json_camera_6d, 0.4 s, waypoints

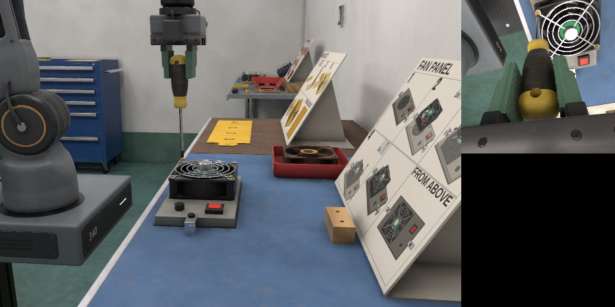R -98 -158 821, 0 97 24, 99 4 -16, 31. Base. Camera 288, 1 -97 -25
{"arm": {"position": [-0.098, -0.158, 0.821], "rotation": [0.160, -0.242, 0.957, 0.987, 0.038, -0.155], "gripper": 0.031}, "base": [0.000, 0.000, 0.000]}

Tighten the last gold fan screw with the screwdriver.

{"arm": {"position": [-0.098, -0.152, 0.823], "rotation": [0.160, -0.242, 0.957, 0.987, 0.038, -0.156], "gripper": 0.022}, "base": [0.000, 0.000, 0.000]}
